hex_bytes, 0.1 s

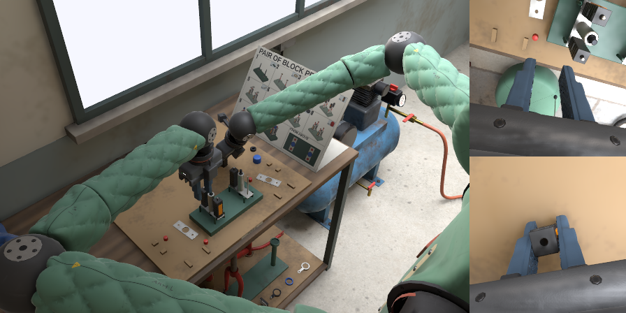R -52 1007 1124, -33 89 31, 68 0 74, 20. L -93 856 823, 0 100 0, 67 0 74, 27. Camera 1050, -1 66 75, 100 1 0

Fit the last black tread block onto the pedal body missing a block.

7F97F480A800800800B26800801800800800800C11
